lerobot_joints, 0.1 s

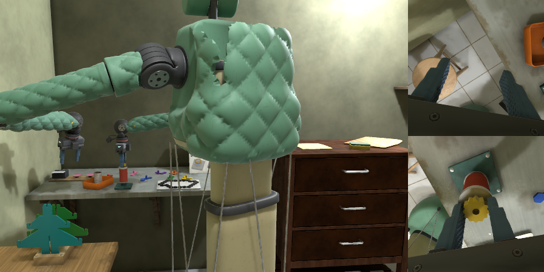R joints 67 12 -90 85 -112 83 20, 741 152 137, 0 0 -100, 81 -58 0, 30. L joints 45 68 -62 115 -126 75 64, 695 438 202, 28 8 -96, 30 -95 0, 66. Torso joints 883. Base. Camera -979 719 553, 83 -54 -15, -54 -84 0
{"right_j1.pos": 66.9, "right_j2.pos": 12.1, "right_j3.pos": -89.8, "right_j4.pos": 85.1, "right_j5.pos": -112.4, "right_j6.pos": 83.3, "right_j7.pos": 19.7, "right_grip.pos": 27, "left_j1.pos": 44.6, "left_j2.pos": 68.3, "left_j3.pos": -61.9, "left_j4.pos": 114.9, "left_j5.pos": -126.4, "left_j6.pos": 74.9, "left_j7.pos": 64.2, "left_grip.pos": 60, "t1.pos": 882.9, "forward.pos": 0.0, "left.pos": 0.0, "turn_left.pos": 0.0}

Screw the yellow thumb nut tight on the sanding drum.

{"right_j1.pos": 66.9, "right_j2.pos": 12.1, "right_j3.pos": -89.8, "right_j4.pos": 85.1, "right_j5.pos": -112.4, "right_j6.pos": 83.3, "right_j7.pos": 19.4, "right_grip.pos": 51, "left_j1.pos": 44.6, "left_j2.pos": 68.3, "left_j3.pos": -61.9, "left_j4.pos": 114.9, "left_j5.pos": -126.4, "left_j6.pos": 74.9, "left_j7.pos": 64.2, "left_grip.pos": 60, "t1.pos": 882.9, "forward.pos": 0.0, "left.pos": 0.0, "turn_left.pos": 0.0}
